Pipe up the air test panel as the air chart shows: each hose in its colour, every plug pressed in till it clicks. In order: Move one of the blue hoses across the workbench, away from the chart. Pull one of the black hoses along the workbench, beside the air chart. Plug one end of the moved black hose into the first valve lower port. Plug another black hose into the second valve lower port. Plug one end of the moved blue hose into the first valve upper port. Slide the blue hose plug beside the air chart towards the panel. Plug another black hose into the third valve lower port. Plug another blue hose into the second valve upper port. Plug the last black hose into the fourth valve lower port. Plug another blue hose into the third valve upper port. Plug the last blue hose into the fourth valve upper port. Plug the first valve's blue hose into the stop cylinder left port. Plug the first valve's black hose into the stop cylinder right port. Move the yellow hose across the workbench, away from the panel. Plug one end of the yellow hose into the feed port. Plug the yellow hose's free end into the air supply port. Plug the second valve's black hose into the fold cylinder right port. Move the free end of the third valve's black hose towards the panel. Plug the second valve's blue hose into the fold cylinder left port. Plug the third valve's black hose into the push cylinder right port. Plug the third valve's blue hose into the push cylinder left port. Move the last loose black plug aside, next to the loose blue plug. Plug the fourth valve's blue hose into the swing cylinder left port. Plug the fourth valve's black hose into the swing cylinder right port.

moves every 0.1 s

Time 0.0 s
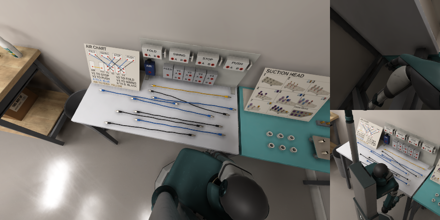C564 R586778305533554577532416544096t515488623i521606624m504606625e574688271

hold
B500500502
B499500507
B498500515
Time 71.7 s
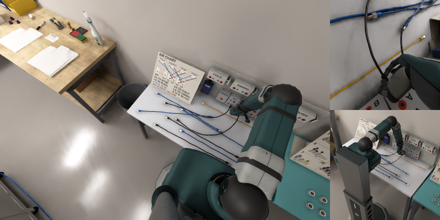C564 R641734356571570505433565537003t517534606i520558607m507545562e602600310

R500500500
R501500502499501501500
R502501504499502502500
R502501504499502502500
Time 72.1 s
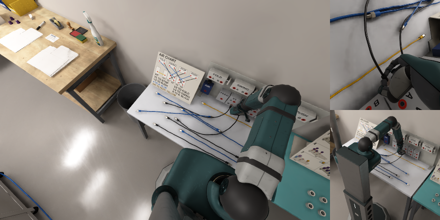C564 R642734357570571504433564537003t516534606i520558607m507545562e602601310

R502500504499502501500
R502499504499502501500
R503500504
R503500504t499506497
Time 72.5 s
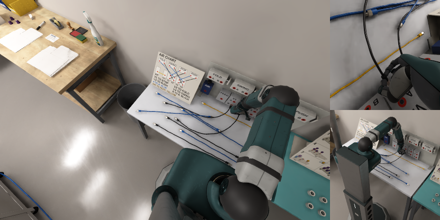C564 R643734359569572501433564538003t516534606i520558607m507545562e602602311

R503500504
R502500504
R503500504
R503500506500500500500t501507497
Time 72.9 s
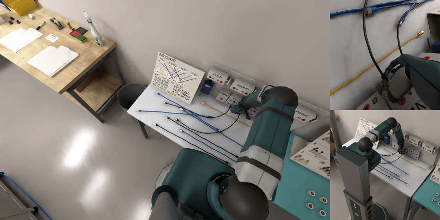C564 R644734360569572501433564538003t516534606i520558607m507545562e602603311

R500500500t501508497i501491495
Rt500509496
hold
hold
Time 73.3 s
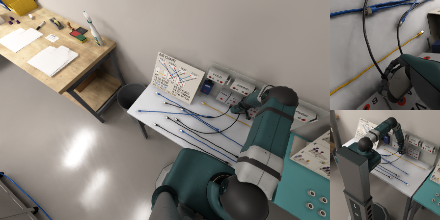C564 R643734359569572501433564538003t516534606i520558607m507545562e602603311

hold
hold
R502499503t500507497i500493496
R503498505t500506498
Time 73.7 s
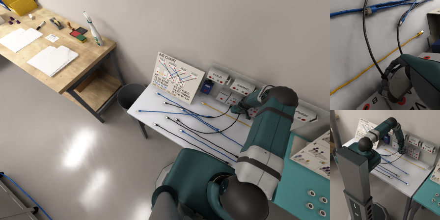C564 R644734360569572501433564538003t516534606i519558607m507545562e602603311

R505498507t500507497
R505498507t500509496i501491495
R505498507t500510495i502490494
R505498508t500512494i502488493
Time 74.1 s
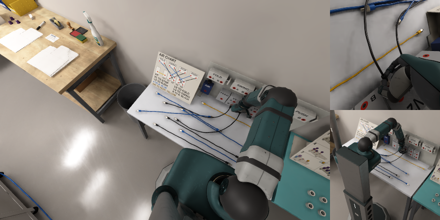C564 R645734362569573500433564538003t516534606i518558607m507545562e603604311

R507498510t501513494i503487492
R507498511t500514493i503486491
R506498509
R505498507
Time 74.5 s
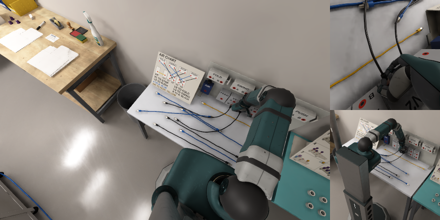C564 R646734363569573501433564538002t518535606i519558607m507545562e602606311

hold
hold
R502499502
R500500500
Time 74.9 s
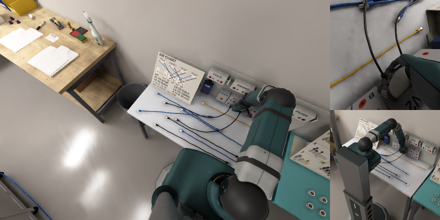C564 R646734363569572501433564538002t518535606i519558607m507545562e603606311

R499500499
R498501498t498510495i502489493
R498501498t500503499i501496498
Rt501499500i500501500
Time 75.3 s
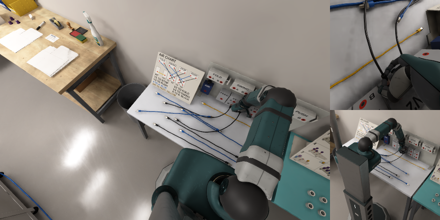C564 R645734363569572501433564538003t517534606i520558607m507545562e602605311

Rt501497500i499503500
Rt500495499i499505499
Rt500493501i498507500m500499505
Rt500495501m500498507
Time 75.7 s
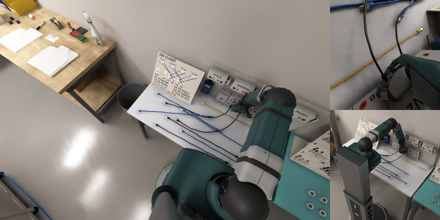C564 R645734362569572501433564538010t517529606i518564607m507545563e602605311

Rt500498501m500499508
R500499499m500500506
R498498497m500500505
R495496495
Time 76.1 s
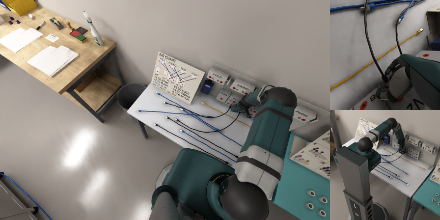C564 R645734361569572501433564538013t517527607i517567608m507543573e602604311

R491490491
R487484486
R484478484501501500500
R481476484502504500500
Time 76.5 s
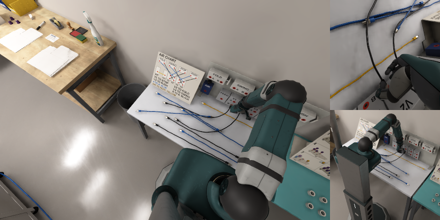C564 R639726356569572501433563540013t517527607i517567608m507543574e601594310

R478481489506509501500
R475490495509515502500
R472498500513520504500
R471503503516524505500
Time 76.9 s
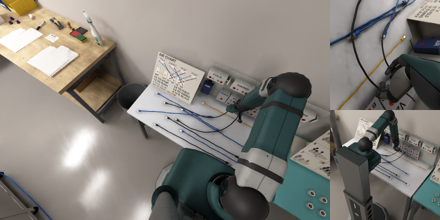C564 R628723354566575496444553564013t517527607i517567608m507543574e596586310

R470506505518524507500
R469509505518523508500
R466514505518522509500
R465518505519521511500
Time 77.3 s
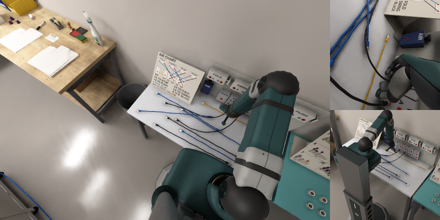C564 R614728356555584497465526590013t517527607i517567608m507543574e591588313

R466519505518519512500
R469518505516515511500
R477514504512511509500
R484510502508507506500
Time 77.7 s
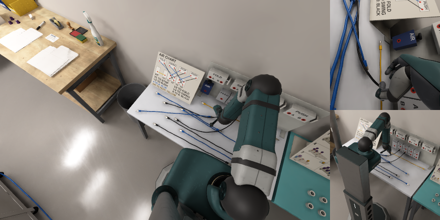C564 R604734358543590504481504598013t517527607i517567608m507543574e586596317

R492505501505503503500
R496502500502501501500
hold
hold
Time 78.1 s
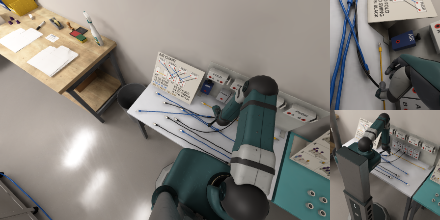C564 R601736358540591507484500599013t517527607i517567608m507543574e585598318

R497502501500502502500t500501500
R493504502499504505500t500503499i500498499m500500499
R487508503499507509500t500501500i500499500m500500501
R484510504499509511500t500502499i500498499m499500500
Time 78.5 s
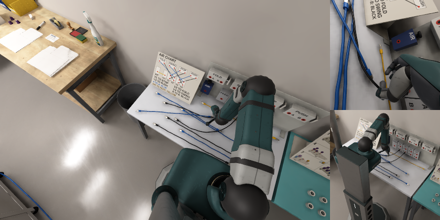C564 R597738359532595503492499600011t517529606i517566607m507543574e584599319

R484511503499509511500t500504499i500496499m500500497
R486512503499507509500t501505498i501495498
R491513502500505506500t500498501i500501501m500500501
R495514501t500501501i500499501
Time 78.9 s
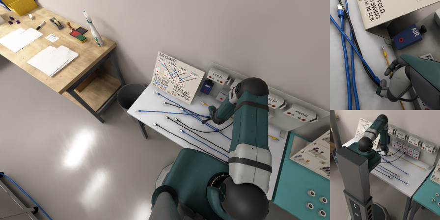C564 R592744360521598500501500600008t518531606i518563607m506543572e581603320

R498512500t500499500
R499509501t500502500
R500506504t500502500i500497499
R501504508t502505500i501495498m500500497
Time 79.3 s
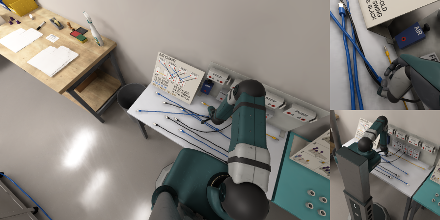C564 R592746361521598500501500600004t516533604i518561607m506543574e581607321

R503504512t502507499i501494497
R503505512500499499500t502505500i501495498m500500497
R502506508500496497500t500496504i499503502m500500502
R501506504500491493500t500493505i499505503
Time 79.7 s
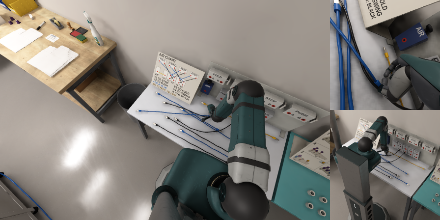C564 R593746365523597501497500600000t518536603i518558606m506543572e581608321

R501506502501486488500t500494505
R500507500502483485500t500494505m500501502
R500507499503483485500
R499508499504486487500t499492505i500503500m500500501
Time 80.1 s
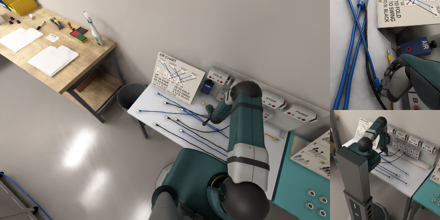C564 R594746366541591510475500597004t517534605i518562608m506544574e580609321

R499508499503492492500t500490505
R499509499t501490505
R499510498501499499500t502490505
R499511497t503498503i500495500
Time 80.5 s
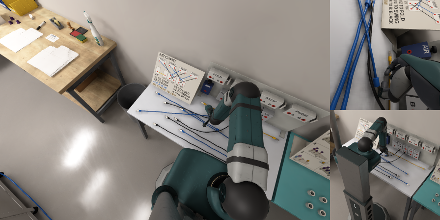C564 R594746366545588514471500596008t514531606i518564608m506543574e579610321

Rt504501501
Rt504501501i500495500
Rt505501502i501495500
Rt505502502i501495500
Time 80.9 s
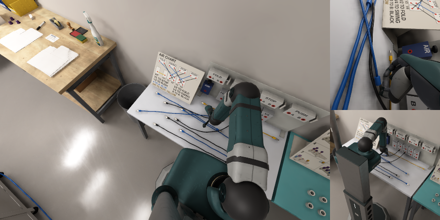C564 R594746366545588513470501595001t512534604i519557608m506543574e579611322

Ri500495500
Rt505503502i500495500
hold
Rt506503502
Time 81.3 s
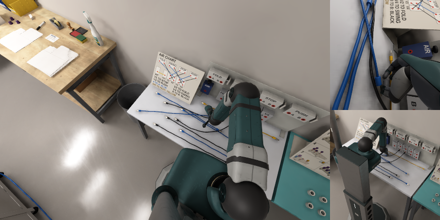C564 R594747366545588514470500595000t512537605i519552608m506543574e579611321

Rt506503502
Rt506503501
Rt506504501
R499506499t506502501
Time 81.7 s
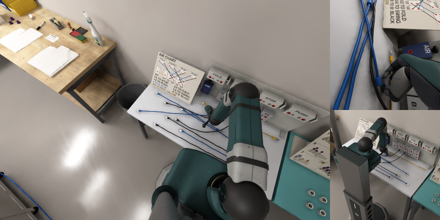C564 R594747366545588514470500595000t512540606i519552608m506543574e579611321

Rt506503499i501496498m500500499
Rt506508496i502491495m500500497
Rt507513492i503487491m500500497
R499505499t507514492i503487491m500500497
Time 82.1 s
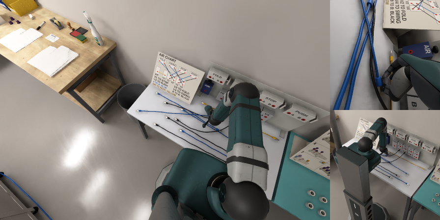C564 R594747366545588514470500595000t512542604i520548606m506543571e579611321

Rt507512494i502491493m500500497
R500500501500500500500t507506499i501498499m500500497
Rt506504500i500500499m500500497
Rt506503500i499500500m500501499
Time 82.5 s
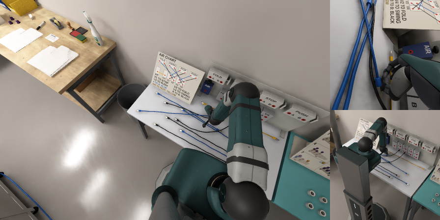C564 R593747366545588513470501595000t512543605i520549607m507543568e579611321

R500501499t506504498i500498498
Rt506508495i501493495
R500500500500500500500t506509495m500500499
Rt506509495i501492495
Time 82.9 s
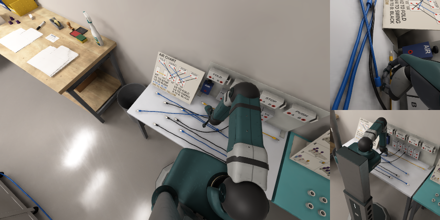C564 R593747366545588513470501595000t513543605i521549607m507544567e579611321

Rt506508496i500493496
Rt505507496i500494496m500500499
R500501500t506506496i501495496
R500503499t505500498i500501498m500500502
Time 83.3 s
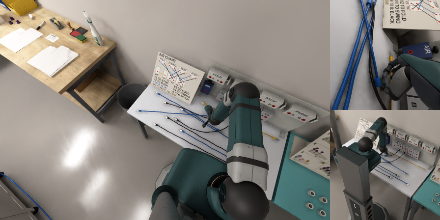C564 R593747366545588514470501595000t513543605i521549607m507544566e579611321

R499505498501500500500t503492502i498510501m500500506
R499505498t502487502i497514501m500500506
R500505498t503488502i498513502m500500505
Rt504487503i498507501
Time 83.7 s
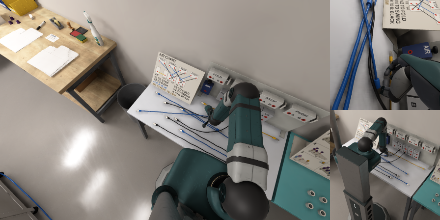C564 R594747366545588514470500595003t513535604i518563608m507544573e579611321

Rt505487503
Rt507488503
Rt508491502
R498504498t510495501
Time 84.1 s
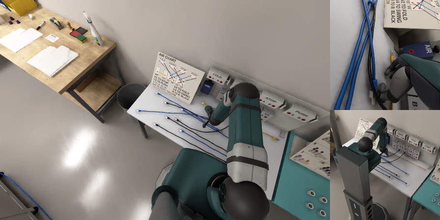C564 R594748366545588513470501595016t518523607i518564607m507544574e579612321

R498500500t504502501i501495500
Rt500504500
Rt498505500i500495500
Rt499506500i501495500
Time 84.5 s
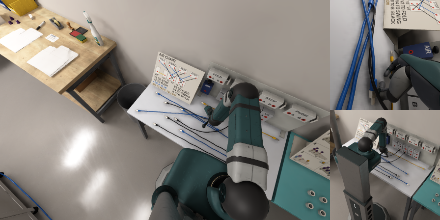C564 R593747365545588514470500595010t518526607i518560608m507544574e579612321

Rt499505500i500495500
Rt500504500i501495500
Rt500504500i501495500
Rt500504500i501495500
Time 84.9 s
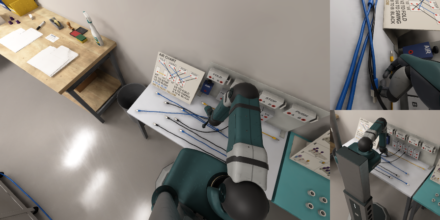C564 R593747365545588514470500595000t518533607i519553608m507544574e579612321

Rt500504500i500497500
Rt500504499
R502499500t500501499i499509500
R506498502500501500500i499510500
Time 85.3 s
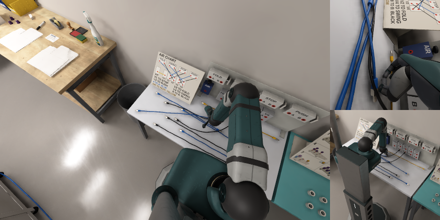C564 R594747365545588514470500596000t518536606i519556608m507544574e579612321

R511497503500502500500
R516497501500503500500t500499500i500501500
R521497498500504500500i500499500
R522498493500505500500
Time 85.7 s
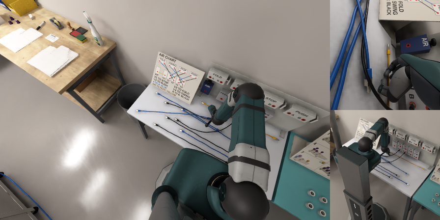C564 R600746366546588512474500597001t518535606i519559608m507544574e582611320

R521500489500505500500
R514500485500504500500
R507500482500503500500
R501500479500502500500
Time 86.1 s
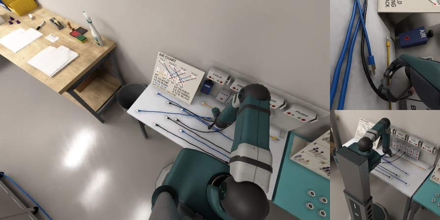C564 R605746359546588509480500598001t517536606i518559608m507544574e587610318

R499500478
R498500480500501500500
R498500485
R499501492t501499501
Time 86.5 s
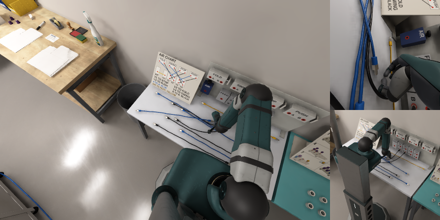C564 R604746352546588509482500598000t517536606i518559608m507544574e588609318

hold
R501500499
Rt501498501
R501498500
R500494500
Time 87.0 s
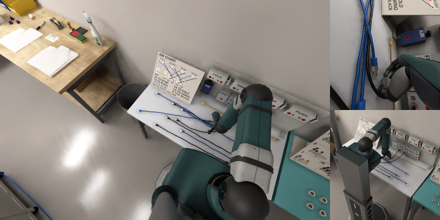C564 R605746351546588509482500598001t518536607i518559608m507544574e588609318

R500488499
R500479499
R500474500500502502500t500490501i499507500
R500476500500505505500t499488501
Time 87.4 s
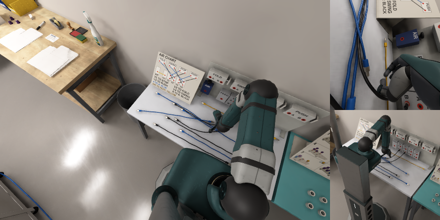C564 R604738351545589508483500598005t518533607i518561608m507544574e588601317

R499484499501510510500t499489501
R498495497501517516500t499493499
R498503497501522520500t499497499
R498507497501524520500t500499499
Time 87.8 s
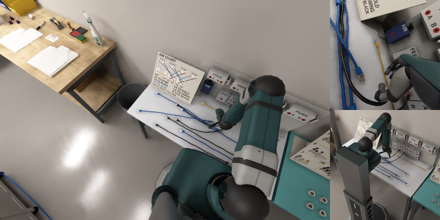C564 R603735350527596501505497600017t517523607i518566608m507544574e589596316

R498507497501521518500t500501499
R499506498500515512500t500504500
R500504499500510508500t500504500
hold
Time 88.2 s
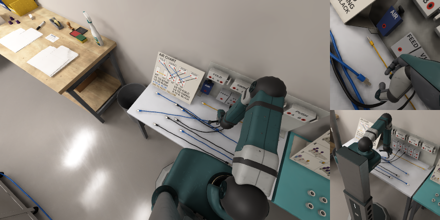C564 R601738349507600498529500596015t517526607i518566608m507544574e590597316

hold
R496501499500497498500t500501500i500499500
R491502499500494497500i500498499
R485504498499489495500t500503499i500496499m500500498
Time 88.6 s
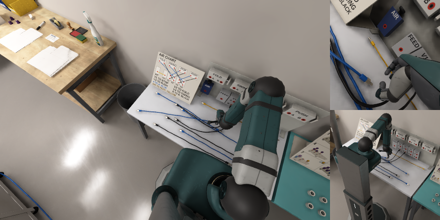C564 R600738349509600498527500596012t517527607i518565608m507544574e589598317

R480506497498486493500t500501500i500499500m499500500
R479508497499486493500t500503499i500498499m500500499
R482508497499488494500t501500500i500501500m500500502
R487512498499491496500
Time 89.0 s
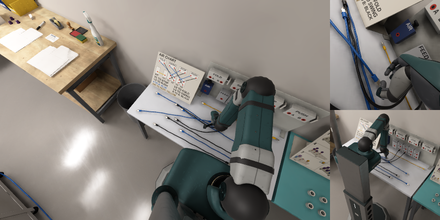C564 R593741348519598499508500600009t517530606i518563607m506544573e584601319

R493514499500495498500t500503501i500498501
R497513500t500502500i500498500m500500499
R499509501t500503500i500498500m499500500
R500504504500500500500t500503499i500497499m500500499
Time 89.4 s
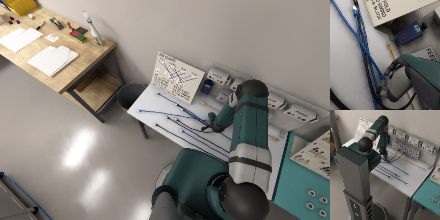C564 R591746348521598499503500600006t518532606i518562607m506544574e583606320

R502501508t500501500i500499500m500500501
R502500511t500501499i500498499m500500499
R502500512500499500500t500498500i500500501m500500501
R502502509500497498500t500499501
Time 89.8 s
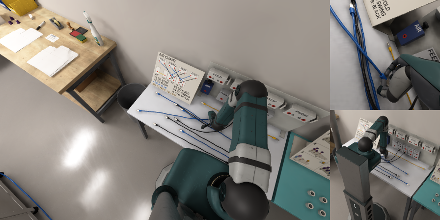C564 R591747352521598499503500600004t518533606i518561607m506543573e582606320

R501504505500494496500
R500503502501489491500
R499501500502484487500t500501500
R499500499502484486500
